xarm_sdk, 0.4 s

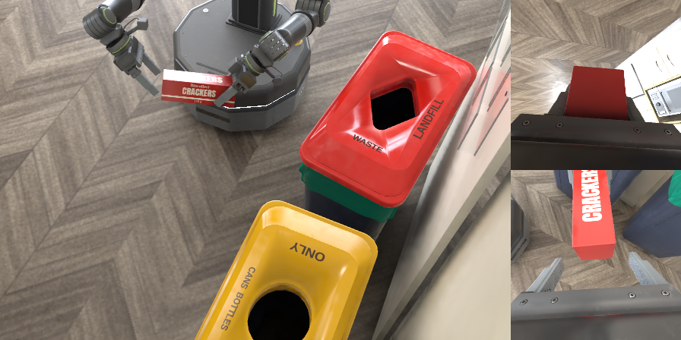R 576 4 630, -3 63 -77, 83 45 33, 100. L 511 163 576, 55 -53 -64, 83 45 34, 59. Camera 1461 661 1867, -50 -20 -84, -40 91 2
right.set_servo_cartesian([576.0, 3.6, 629.9, 156.6, -32.5, 131.8])
right.set_gripper_position(771)
left.set_servo_cartesian([511.1, 162.9, 575.8, 152.0, 43.3, 98.5])
left.set_gripper_position(458)

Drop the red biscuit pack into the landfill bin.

right.set_servo_cartesian([590.4, -44.6, 661.1, 156.7, -32.5, 131.8])
left.set_servo_cartesian([469.6, 242.0, 596.8, 147.2, 35.4, 96.4])
left.set_gripper_position(427)
